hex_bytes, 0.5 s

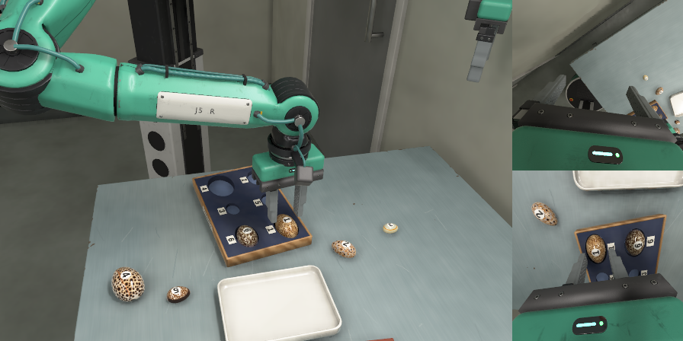R 51 508 595, -1 100 0, -94 -1 -34, 39. L 413 304 776, 0 100 0, -50 0 -87, 110. Camera 1412, 0 58 82, 100 0 0

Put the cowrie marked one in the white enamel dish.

80580590D800800800A51800800800800800800000
